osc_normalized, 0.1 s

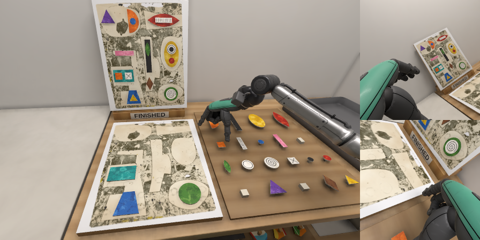R 593 -205 57, -8 11 -99, 81 59 0, 70, tips 15 -11 123, 15 105 124, 6 44 74, -9 40 66, -21 39 59. L 355 362 303, 49 -45 -75, -72 26 -64, 96, tips 15 12 123, 21 -106 124, 4 -106 125, -13 -107 122, -28 -104 102. Base. Head -9 26. Camera 166 -14 421, 80 -14 -58, -15 -99 3

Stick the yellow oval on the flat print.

[0.050, -0.134, 0.000, -0.016, -0.006, -0.098, -0.46, 0.000, 0.000, 0.000, 0.000, 0.000, 0.000, 0.000, 0.000, 0.000, 0.000, 0.000, 0.000, 0.000, 0.000, 0.000, 0.000, 0.000, 0.000, 0.000, 0.000, 0.000, -1.00, 0.000, 0.000, 0.000, 0.000, 0.000, 0.000, 0.000, 0.000, 0.000, 0.000, 0.000, 0.000, 0.000, 0.000, 0.000, 0.000, 0.000, 0.000, 0.000, 0.000]
